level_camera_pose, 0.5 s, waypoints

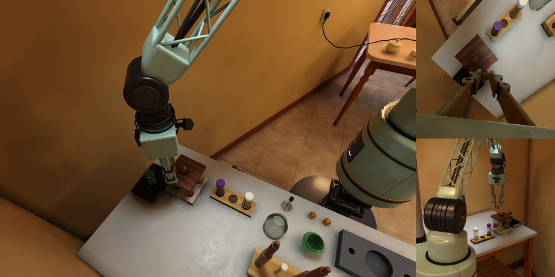R -133 580 345, -2 100 -1, 19 0 -98, 28. Camera 771, -2 76 64, 100 2 0
R467645336498600499519500402028

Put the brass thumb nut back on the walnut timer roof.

R476643348500600500541500409001
